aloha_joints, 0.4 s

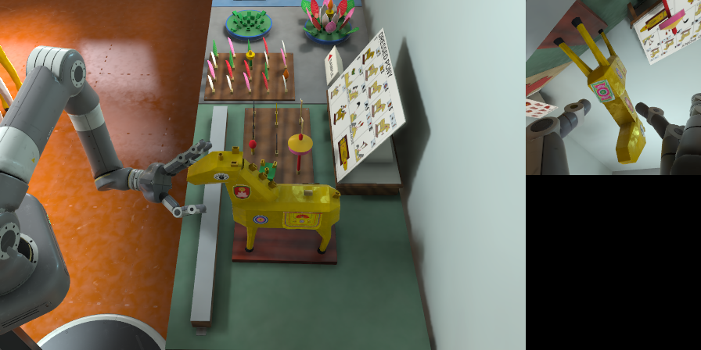R joints -49 72 -1 109 -125 113 91, 536 109 186, 72 -69 7, 53 61 60, 77, tips 0 -51 176, 30 124 157, 0 49 179, -30 122 160. Torso joints 824. Base. Camera 279 -698 1266, 31 55 -78, 87 -50 -1
[-0.848, 1.264, -0.020, 1.910, -2.185, 1.978, 1.592, 0.51, 0.000, -0.051, 0.176, 0.030, 0.124, 0.157, 0.000, 0.049, 0.179, -0.030, 0.122, 0.160, 0.824, 0.000, 0.000, 0.000]

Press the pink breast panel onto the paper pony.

[-0.867, 1.214, -0.085, 2.047, -2.248, 1.889, 1.436, 0.51, 0.000, -0.051, 0.176, 0.030, 0.124, 0.157, 0.000, 0.050, 0.179, -0.030, 0.125, 0.156, 0.823, 0.000, 0.000, 0.000]
